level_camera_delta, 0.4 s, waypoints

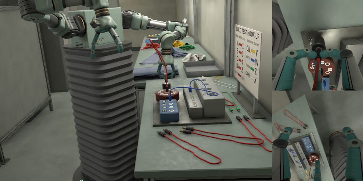R -121 194 1225, 15 97 -21, -57 26 78, 142, tips 0 -82 147, 71 41 147, -71 41 147. L 143 450 1645, -7 100 -3, 94 7 34, 11, tips 0 15 131, 10 -5 131, -12 -7 131. Base. Camera 561, -2 29 96, 100 8 0

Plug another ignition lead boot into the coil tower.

R500500500500500500500t500500500i500500500m500500500 L502503500500500500489t500485490i481510483m522512481 B500500500
